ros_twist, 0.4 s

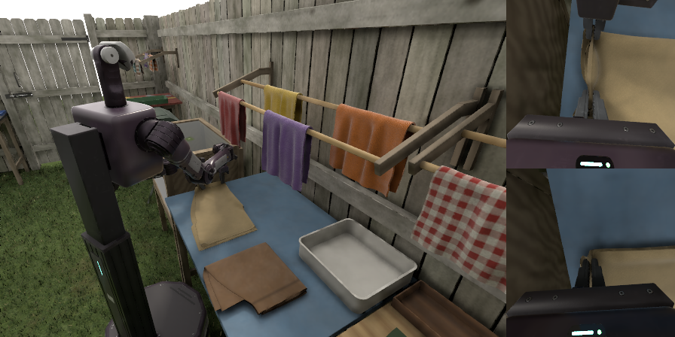R 571 -20 48, 4 3 -100, -46 -88 -5, 4. L 460 33 47, 41 -17 -90, -46 -89 -5, 7. Base. Camera -466 -957 811, 74 51 -44, 56 -83 -1

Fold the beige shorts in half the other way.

right_twist: {linear: {x: -0.011, y: -0.018, z: 0.048}, angular: {x: 0.28, y: -0.23, z: 0.00}}
right_gripper: {position: 0.000}
left_twist: {linear: {x: -0.011, y: -0.019, z: 0.047}, angular: {x: 0.25, y: -0.23, z: -0.02}}
left_gripper: {position: 0.005}
cmd_vel: {linear: {x: 0.000, y: 0.000}, angular: {z: 0.000}}
